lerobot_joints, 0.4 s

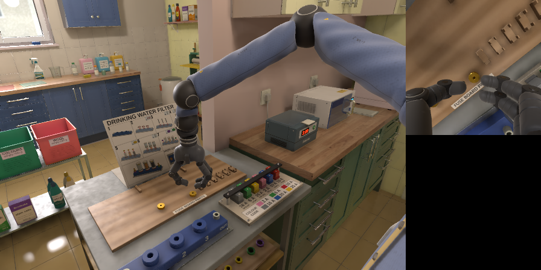R joints 112 23 -123 104 -63 14 -60, 756 -84 49, 0 -1 -100, -67 -75 1, 24, tips 0 -24 158, 15 22 160, -15 22 160. Torso joints 676. Base. Camera 107 310 596, 75 -52 -41, -59 -81 -4
{"j1.pos": 112.1, "j2.pos": 23.2, "j3.pos": -122.5, "j4.pos": 103.6, "j5.pos": -63.2, "j6.pos": 14.1, "j7.pos": -60.2, "grip.pos": 16, "thumb_x.pos": 0.0, "thumb_y.pos": -24.1, "thumb_z.pos": 158.4, "index_x.pos": 15.2, "index_y.pos": 22.4, "index_z.pos": 160.2, "middle_x.pos": -15.2, "middle_y.pos": 21.9, "middle_z.pos": 159.6, "t1.pos": 675.9, "forward.pos": 0.0, "left.pos": 0.0, "turn_left.pos": 0.0}

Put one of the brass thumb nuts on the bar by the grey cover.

{"j1.pos": 110.2, "j2.pos": 23.0, "j3.pos": -123.0, "j4.pos": 103.2, "j5.pos": -62.3, "j6.pos": 12.4, "j7.pos": -60.4, "grip.pos": 16, "thumb_x.pos": 0.0, "thumb_y.pos": -24.3, "thumb_z.pos": 158.5, "index_x.pos": 15.2, "index_y.pos": 22.1, "index_z.pos": 159.9, "middle_x.pos": -15.2, "middle_y.pos": 22.2, "middle_z.pos": 159.8, "t1.pos": 675.9, "forward.pos": 0.0, "left.pos": 0.0, "turn_left.pos": 0.0}
